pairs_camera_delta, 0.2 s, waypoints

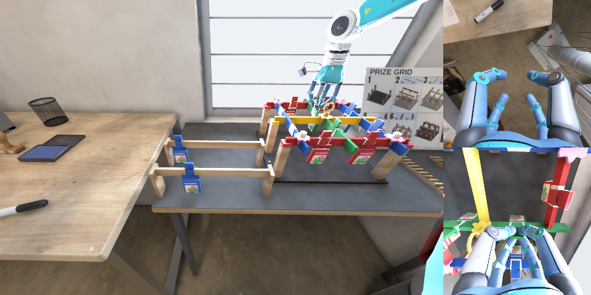R 333 -150 546, 2 79 62, 70 -45 55, 10, tips 0 -12 123, 11 0 124, 0 12 124, -11 0 124. L -393 40 44, 0 79 62, 82 -36 46, 48, tips 0 31 123, 31 0 123, 0 -31 123, -31 0 123. Base. Head -32 38. Camera 1141, 0 -79 -62

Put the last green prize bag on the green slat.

R: position x=+0 y=+2 z=+1 rotation rx=-0.1 ry=+0.0 rz=+0.0 grip=+23 thumb thumb_x=+0 thumb_y=-13 thumb_z=+0 index index_x=+14 index_y=+0 index_z=-1 middle middle_x=+0 middle_y=+12 middle_z=-1 ring ring_x=-14 ring_y=+0 ring_z=-1 | L: position x=+0 y=+0 z=+0 grip=+1 thumb thumb_x=+0 thumb_y=+0 thumb_z=+0 index index_x=+0 index_y=+0 index_z=+1 middle middle_x=+0 middle_y=+0 middle_z=+0 ring ring_x=+0 ring_y=+0 ring_z=+0 | base forward=+0 left=+0 turn_left=+0.0 | head pan=+0.2 tilt=+0.0
